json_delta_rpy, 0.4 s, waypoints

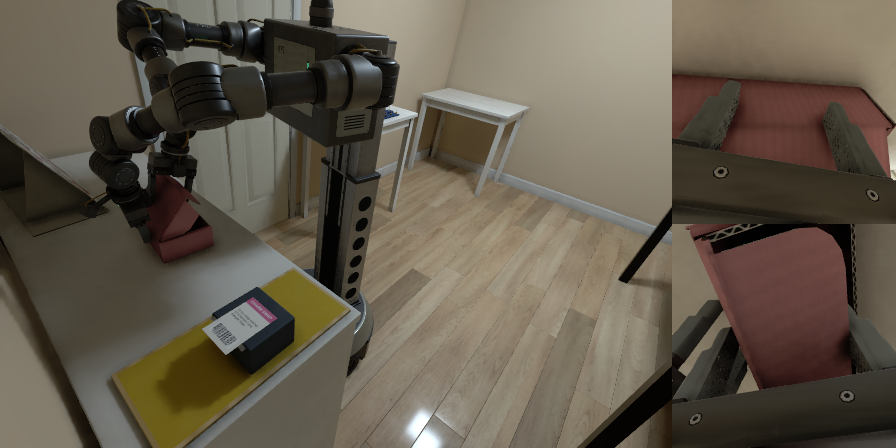R 492 -43 908, 28 3 -96, -96 -10 -28, 81. L 581 -3 859, -10 -27 -96, 9 -96 26, 70. Base. Camera 639 868 1407, -53 -64 -55, -80 59 9

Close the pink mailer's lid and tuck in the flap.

{"right": {"position": {"x": -17.2, "y": -2.6, "z": -14.8}, "rotation": {"roll": -0.5, "pitch": 2.9, "yaw": -0.5}, "grip": 0.64}, "left": {"position": {"x": -0.1, "y": -0.4, "z": -1.6}, "rotation": {"roll": 0.0, "pitch": 0.6, "yaw": -0.3}}, "base": {"forward": -0.1, "left": 0.0, "turn_left": 0.0}}
